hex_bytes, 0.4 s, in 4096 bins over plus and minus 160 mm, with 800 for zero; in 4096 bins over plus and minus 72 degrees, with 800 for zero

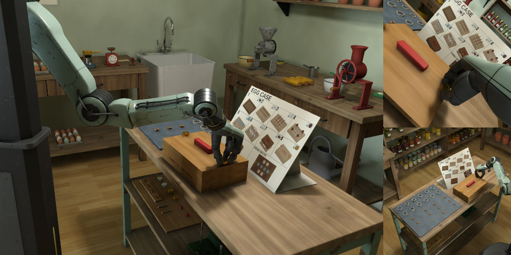R 131 568 1149, -1 100 0, 75 0 66, 17, tips 20 38 148, 30 74 150, 7 75 149, -13 50 69. Base. Camera 674, 1 37 93, 100 -4 0

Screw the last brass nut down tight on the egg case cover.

8078088017FF801B31FBE80080080080080080080080080080080C7FC800800800
